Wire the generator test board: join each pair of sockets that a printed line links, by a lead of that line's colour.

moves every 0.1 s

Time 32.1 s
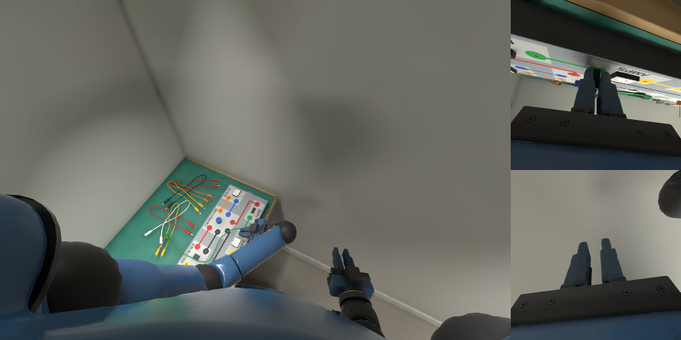C555 R564663293513549586401500515018e544614166 L486719326430568521473501404011e467652269

hold
hold
hold
L500500500500500500510
L500500500500500500508
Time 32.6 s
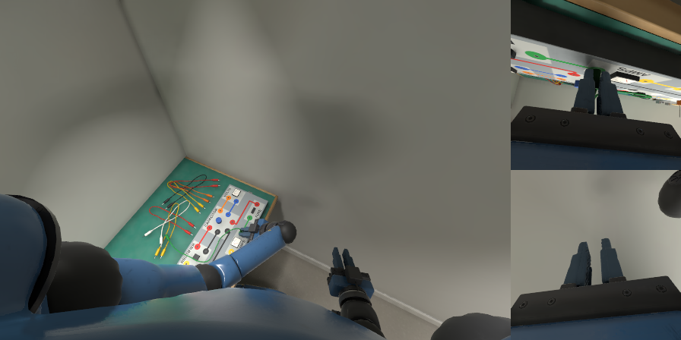C555 R564663293513549586401500515018e544614166 L486719325429568520473500404011e467652269

hold
hold
L500499500
L506492498500500499500
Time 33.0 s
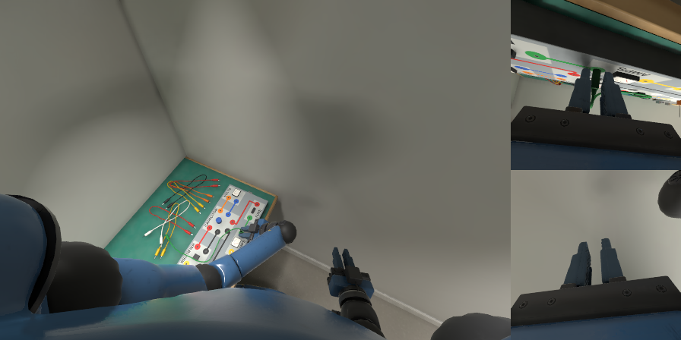C555 R564663293513549586401500515018e544614166 L486719325429568520473500404019e467652269

L512483496
L510477497497504501500
L505475500494510502500
L498479503492514503500
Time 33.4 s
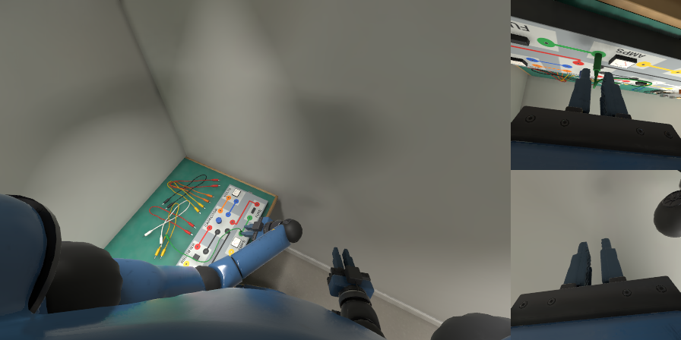C555 R564663293513549586401500515018e544614166 L490710324431568523466496406019e466652268

L493484505491515504500
L490488505491515505500
L490490506491515505500
L489492506491515505500
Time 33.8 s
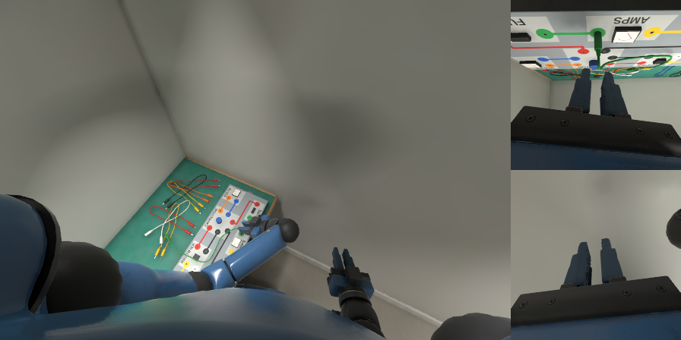C555 R564663293513549586401500515018e544614166 L487705326432568528448483416019e461653265

L489493505491515505500
L489494505490515505500
L488495505490515505500
L487497505490515505500
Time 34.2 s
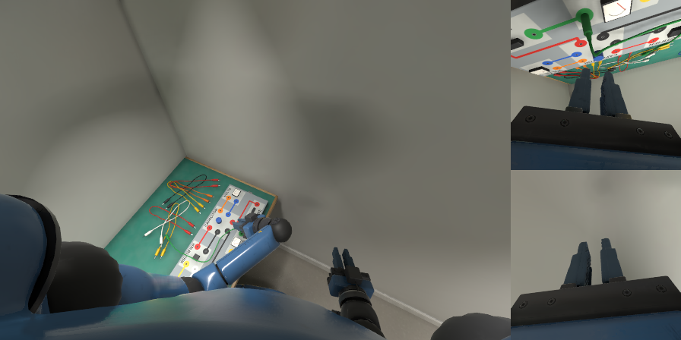C555 R564663293513549586401500515018e544614166 L481701329435568534431465437019e455654261

L487498505490515505500
L486499504490515505500
L487499504491515505500
L487499504491515505500
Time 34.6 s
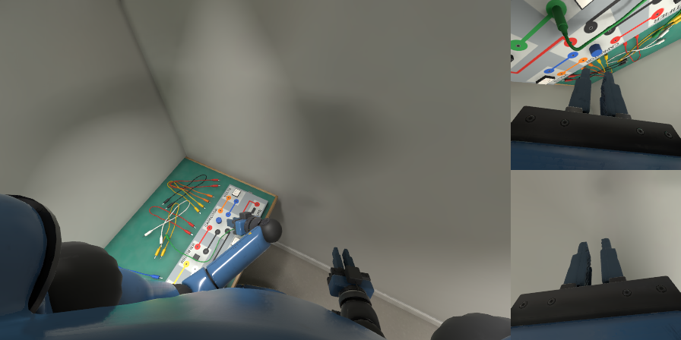C555 R564663293513549586401500515018e544614166 L475701331438569539422452460019e450654257

L486500504490515505500
L487501504490515506500
L487501504491514506500
L486501504491514505500
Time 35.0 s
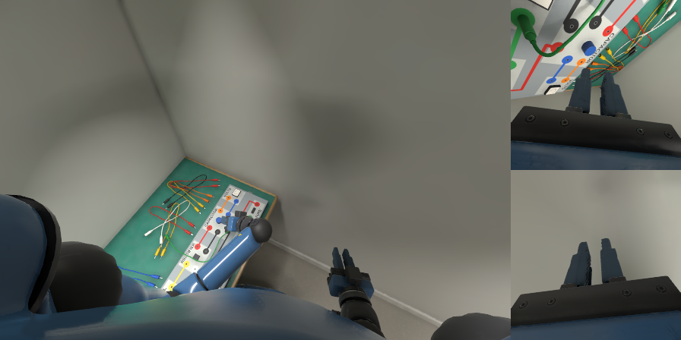C555 R564663293513549586401500515018e544614166 L470701333441570542420442483019e446654253

L486502504490515505500
L486502504490515506500
L486502504490515506500
L486503503490515506500
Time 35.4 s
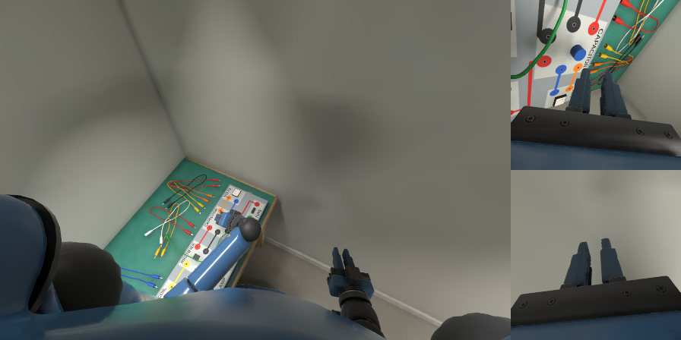C555 R564663293513549586401500515018e544614166 L463702335446572544425435514019e443654249

L486503503491514506500
L486502504491514506500
L486503503491515506500
L486503503491515506500
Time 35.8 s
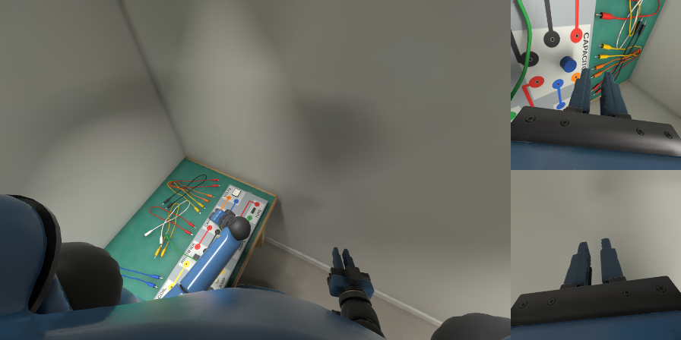C555 R564663293513549586401500515018e544614166 L457704336449573545437433539019e441653244

L486503503491515506500
L485503503490515507500
L485503503490515507500
L486503503491514506500
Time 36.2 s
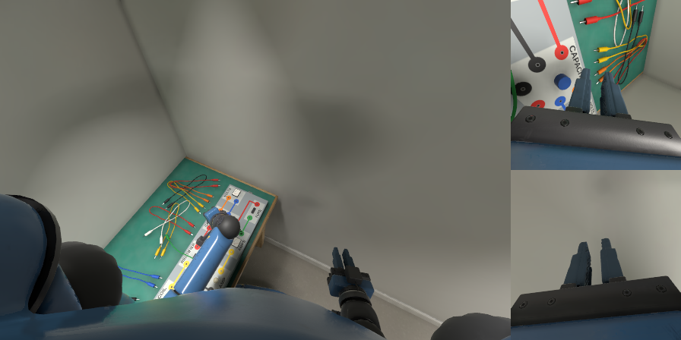C555 R564663293513549586401500515018e544614166 L451705337452575545453434559019e441652241

L486503502492514506500
L486503502491515507500
L486503502491515507500
L486504503492515507500
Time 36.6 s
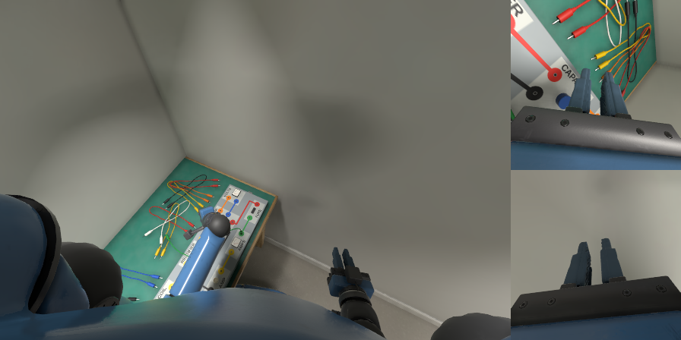C555 R564663293513549586401500515018e544614166 L444706339455577545478441578019e442652238

L485504502492515507500
L485503502491515507500
L486503502491515507500
L486503502492515507500
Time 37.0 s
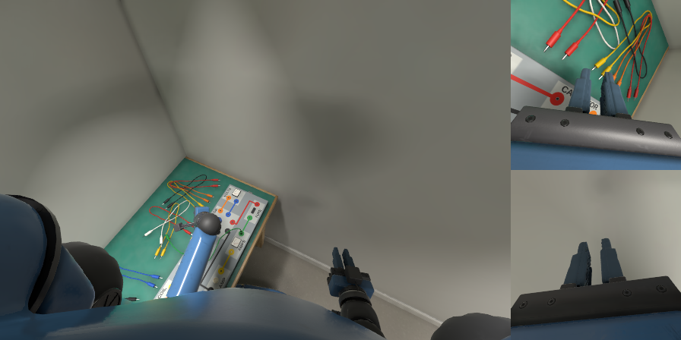C555 R564663293513549586401500515018e544614166 L437708340457578545502451587019e445652236

L485504501492515507500
L485504501492515507500
L486503501492516507500
L486503501492516507500
